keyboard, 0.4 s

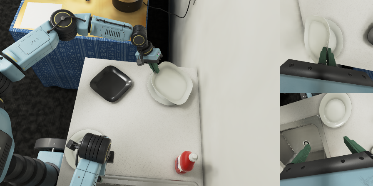R -74 804 130, 0 100 0, 7 0 100, 110. L 143 899 575, 46 85 -27, -75 53 39, 4. Camera 1924, 6 89 45, 100 -7 0

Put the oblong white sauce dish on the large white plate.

L> a2 f33 w13 k3 q4 l6 x4
